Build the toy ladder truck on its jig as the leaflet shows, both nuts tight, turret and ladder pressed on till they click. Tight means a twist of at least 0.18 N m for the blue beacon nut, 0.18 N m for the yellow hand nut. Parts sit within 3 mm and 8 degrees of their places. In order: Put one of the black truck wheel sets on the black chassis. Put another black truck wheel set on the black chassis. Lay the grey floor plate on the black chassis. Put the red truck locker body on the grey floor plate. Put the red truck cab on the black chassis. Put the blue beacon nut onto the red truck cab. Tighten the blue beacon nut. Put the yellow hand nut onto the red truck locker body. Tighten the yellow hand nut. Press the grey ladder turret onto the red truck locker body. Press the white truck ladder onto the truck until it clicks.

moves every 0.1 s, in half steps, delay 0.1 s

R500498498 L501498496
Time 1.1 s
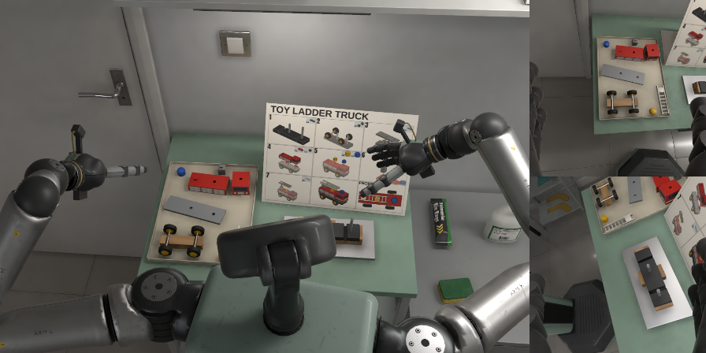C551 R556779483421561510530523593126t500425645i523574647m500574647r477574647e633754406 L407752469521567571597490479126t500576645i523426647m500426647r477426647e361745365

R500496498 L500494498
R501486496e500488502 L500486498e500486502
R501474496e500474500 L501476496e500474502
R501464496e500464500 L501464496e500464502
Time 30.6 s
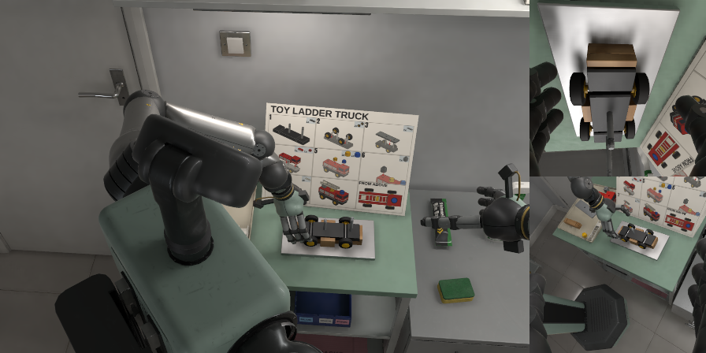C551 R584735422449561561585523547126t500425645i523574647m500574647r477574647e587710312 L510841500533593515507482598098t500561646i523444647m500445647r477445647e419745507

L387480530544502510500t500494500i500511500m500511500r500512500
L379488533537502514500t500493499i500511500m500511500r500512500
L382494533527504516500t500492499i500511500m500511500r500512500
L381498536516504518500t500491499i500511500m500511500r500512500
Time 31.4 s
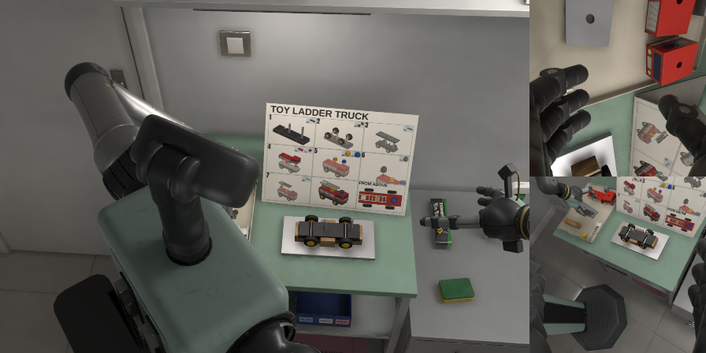C551 R584735422449561561585523547126t500425645i523574647m500574647r477574647e587710313 L458839516511593536524463590058t500543645i523468647m500467647r477468647e394720503

L395516535457508518500t500489500
L410518530459506514500t500498499i500503499m500503499r500502499
L432518523464506511500t500490498i500507498m500507498r500506498
L456514513476504508500t500498500i500501500m500500499r500499500
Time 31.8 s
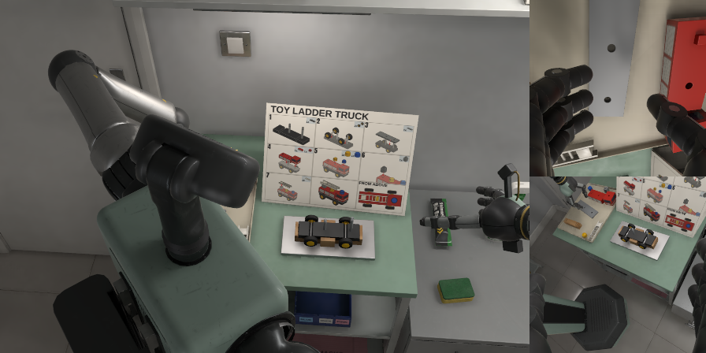C551 R584735422449561561585523547126t500425645i523574647m500574647r477574647e587710313 L439843522502600507531493595046t500535645i523472646m500472646r477472646e391714502

L477510505489502505500m500499500r500499500
L490504499495500503500t500499501m500497501r500497501
L498500497498500501500
Li500499500
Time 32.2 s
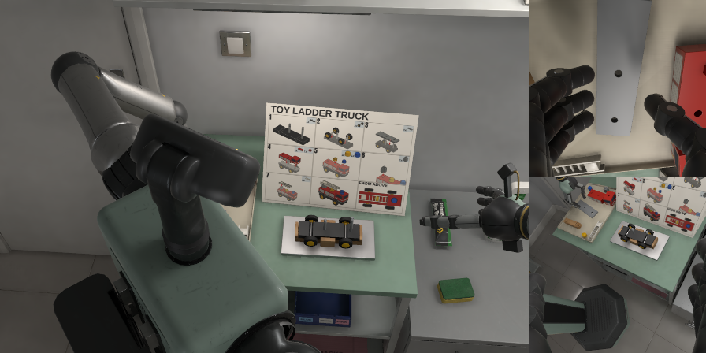C551 R584735422449561561585523547126t500425645i523574647m500574647r477574647e587710313 L436844523500600501532499595044t500532645i523471647m500471647r477471646e392715502

hold
hold
L501508497
L502518496
L504532495498500501500
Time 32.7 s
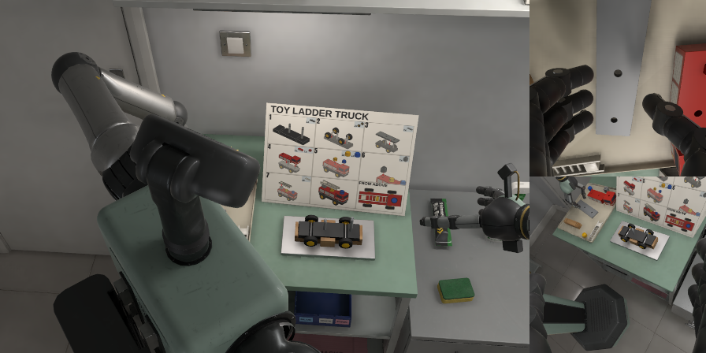C551 R584735422449561561585523547126t500425645i523574647m500574647r477574647e587710313 L436846523500600501532499595043t500532645i523471647m500470647r477470646e393717503

L506542494
L507540496
L505530497500498500500
L501516497
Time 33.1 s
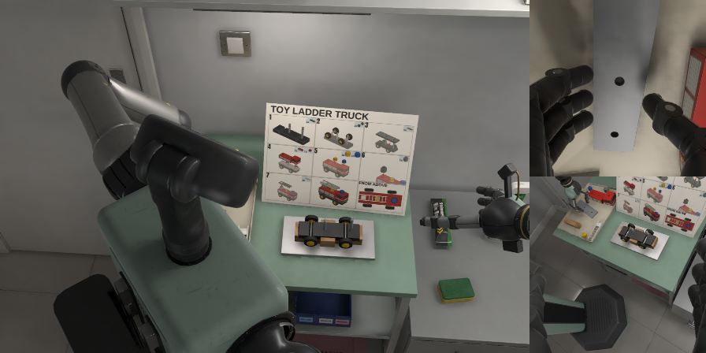C551 R584735422449561561585523547126t500425645i523574647m500574647r477574647e587710313 L437854523500600500532500595043t500532645i523471647m500470647r477470646e396724504

L500506496
hold
hold
hold
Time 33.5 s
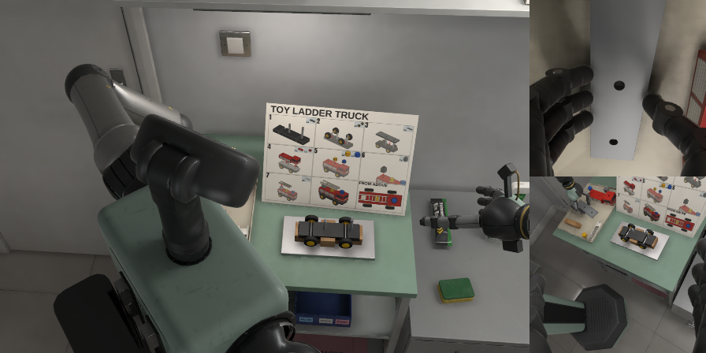C551 R584735422449561561585523547126t500425645i523574647m500574647r477574647e587710313 L437856523500600500531500595043t500532645i523471647m500470647r477470646e396725504

L499502498
hold
hold
Lt500496499i500502500m500502500r500502500
L499502498t500494498i500503499m500503499r500503499
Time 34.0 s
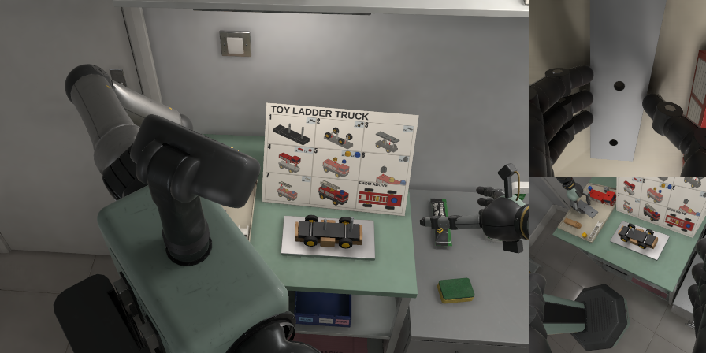C551 R584735422449561561585523547126t500425645i523574647m500574647r477574647e587710313 L437856523500600500531500595040t500530644i523471646m500471646r477471646e396725504

hold
Lt500495499i500503499
Lt500495500m500503500r500502500
Lt500495500i500503500r500502500
Lt500494499i500504500m500503500r500503500
Lt500493499i500505500m500505500r500504500
Lt500492498i500505499m500505499r500505499
Lt500492498i500506499m500506499r500505499
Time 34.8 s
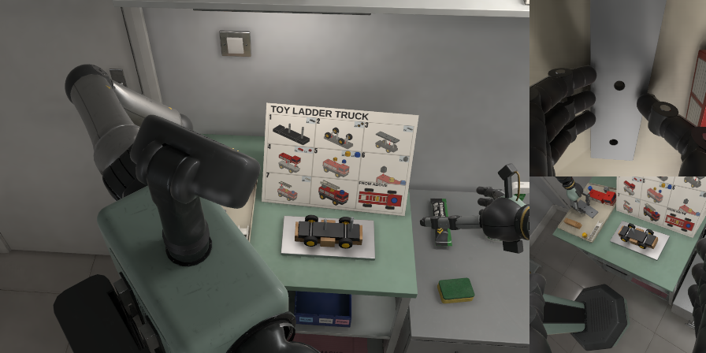C551 R584735422449561561585523547126t500425645i523574647m500574647r477574647e587710313 L437856522500600500531500595033t500525644i523474646m500474646r477474646e396725504

Lt500492498i500506499m500506499r500505499
Lt500491498r500506499
Lt500490498i500507499m500506499
Lt500489497m500507499r500507499
L499502498
L499500498t500488496i500508498m500508498
L501492497
L507476496503500498500t500486496i500509498m500508498r500508498
L518460491511498495500
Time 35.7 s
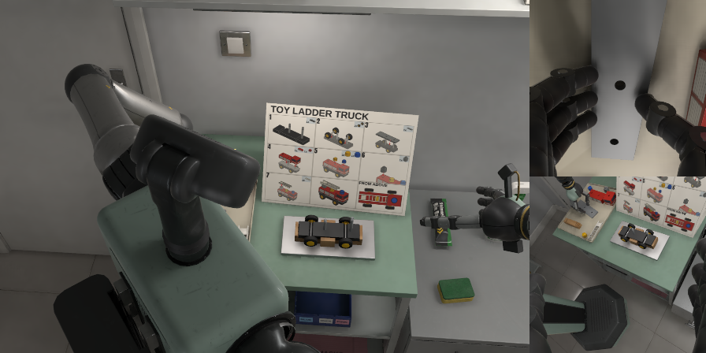C551 R584735423449561561585523547126t500425645i523574647m500574647r477574647e587710313 L438855522500600500531500595032t500525644i523475647m500474646r477474646e396723504

L540446477524496492500t500484495m500509498r500509498
L562438466533496489500
L587438455540494485500t500482493i500510497m500510497r500510497
L605442449545492481500
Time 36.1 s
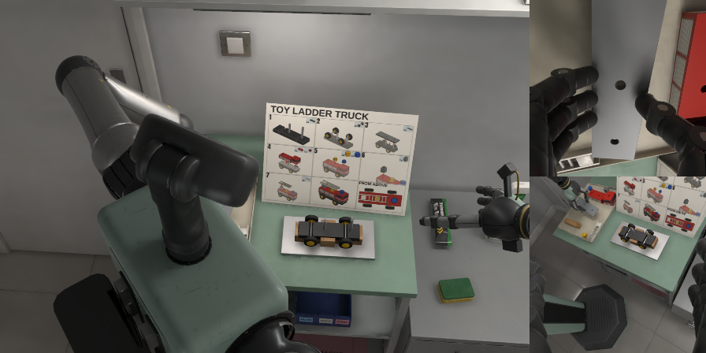C551 R584735422449561561585523547126t500425645i523574647m500574647r477574647e587710313 L448844518506598519528480594032t500525644i523475647m500475647r477475646e393718503

L614446448536490478500
L616452449521492477500t500480492i500512497m500511497r500511497
L618460450508494479500e553560517
L619466449496494479500
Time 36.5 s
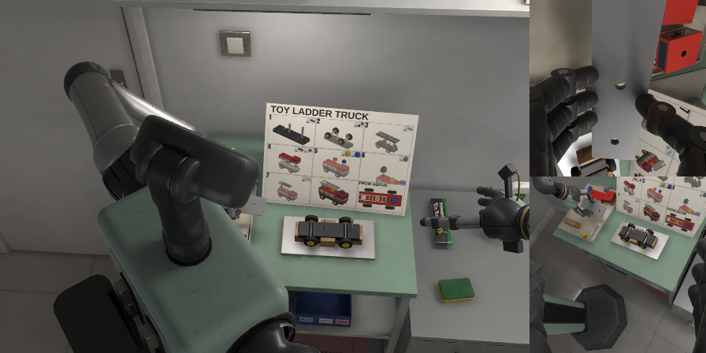C551 R584735422449561561585523547126t500425645i523574647m500574647r477574647e588710313 L474833507519590540517457589032t500525644i523475647m500475647r477475646e400728505

L622468450484494486500
L618476450477494498500
L621482455467492511500
L613492458459492525500e671536509
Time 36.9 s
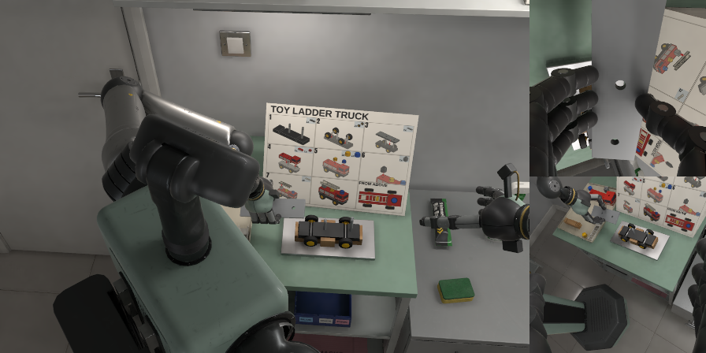C551 R584735422449561561585523547126t500425645i523574647m500574647r477574647e587710313 L500828496524593529510468594032t500525644i523475647m500475647r477475646e424744508

L601496461460492530500e667502504
L581498468466492528500e642490494
L552502477476494522500e600490490
L527502486487498513500e559492492
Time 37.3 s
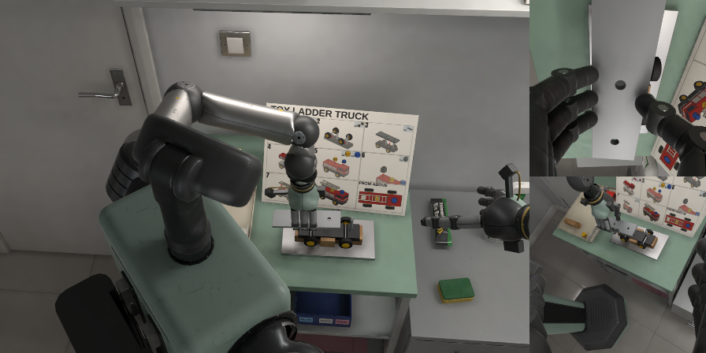C551 R585736422449561561585523547126t500425645i523574647m500574647r477574647e587710312 L521828488504600502507498600032t500525644i523475647m500475647r477475646e454743508

L508502495493500504500e528494496
L499500498
hold
hold
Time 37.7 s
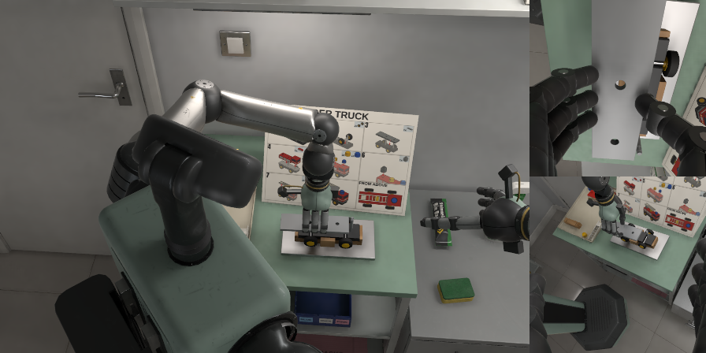C551 R584735422449561561585523547126t500425645i523574647m500574647r477574647e587710312 L523828486500600497506503600032t500525644i523475647m500475647r477475646e457742508

hold
hold
L504498502
L511498510e518490498
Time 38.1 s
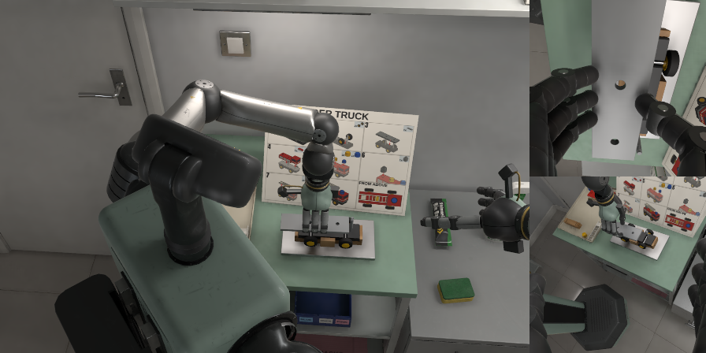C551 R584735422449561561585523547126t500425645i523574647m500574647r477574647e587710312 L523829487500600497506503600032t500525644i523475647m500475647r477475646e457742508

L523498518e528480499
L532500525501500502500e538476497
L536502527e543476494
L533502527e539476495
